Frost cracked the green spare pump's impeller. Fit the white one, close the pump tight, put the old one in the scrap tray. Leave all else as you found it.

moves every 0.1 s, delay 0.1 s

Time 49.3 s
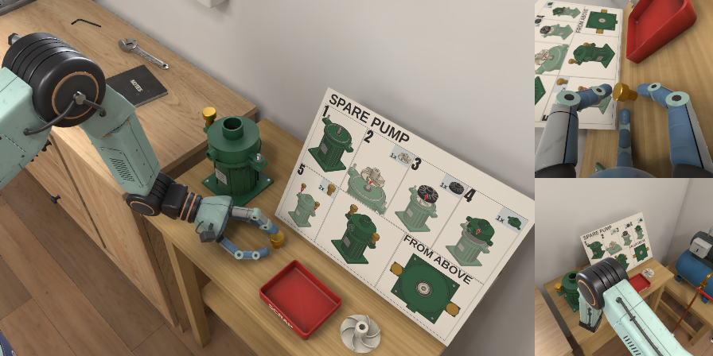C549 R498704389592532479469595507043t500472646i525516647m474517647e427601382

R495473501506502509500i499498499
R497470501515506510500m501497499
R496471502525512511500m501498500
R495472503533520511500
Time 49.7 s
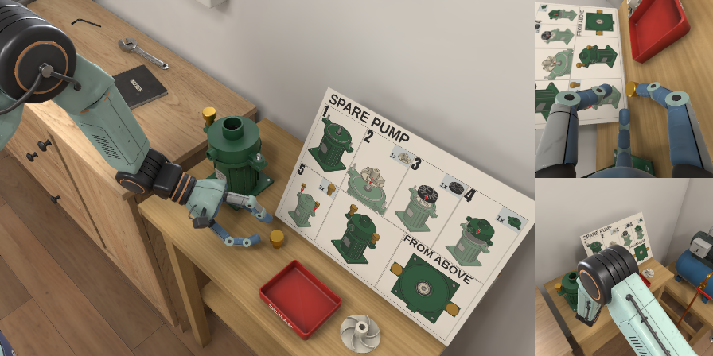C549 R495694390587545480459589520041t500472646i524514646m475515646e423585376

R495474503538526510500
R494475504539530510500
R494474504538533511500
R494474504536536511500
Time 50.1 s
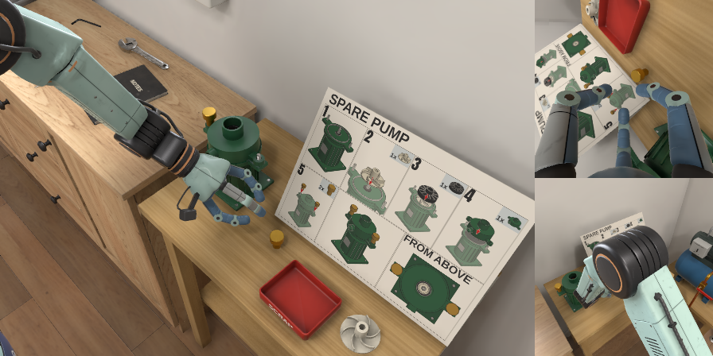C549 R492684391572567483465557574040t500472646i524514646m476514646e417569365

R494475503533538512500
R494476505531539512500
R493476508530541511500
R490478514529542509500
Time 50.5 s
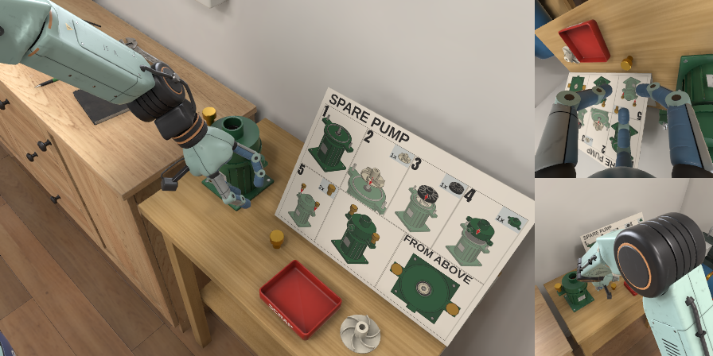C549 R489673393552585488511507599039t500472646i524514646m476514646e412560356

R488479520529543507500
R486480524529543507500
R485480526529544507500
R484481527528545509500
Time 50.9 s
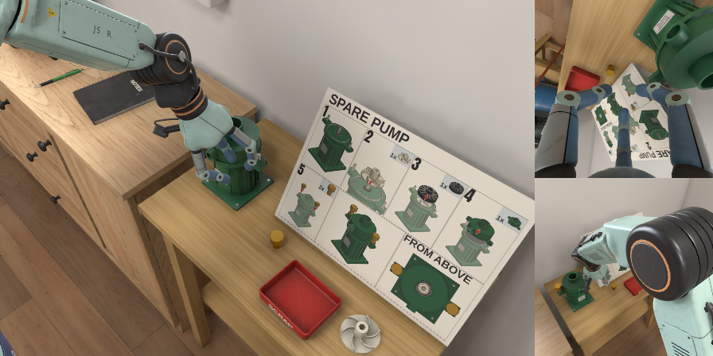C549 R483663401538592501567472568039t500472646i524514646m476514646e409556351

R484481528527545510500
R484482528526544512500
R485484528524544514500
R488488529518545516500
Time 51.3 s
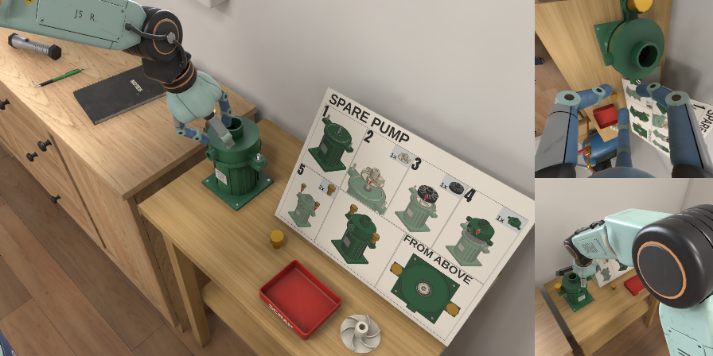C549 R476655414531594517595469497039t500472646i524514646m476514646e405553349

R490495531512546518500
R493502534505547519500
R495506534500547519500
R496508533496546517500
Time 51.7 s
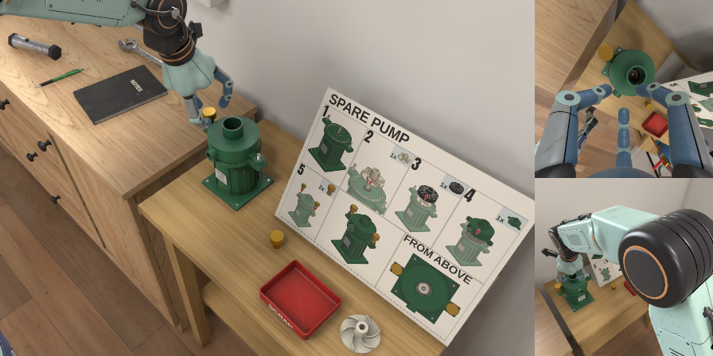C549 R471652427519597518573498432039t500472646i524514646m476514646e408558356

R496509532494546515500
R497512527494539511500
R498515520495529507500
R499514512497517504500
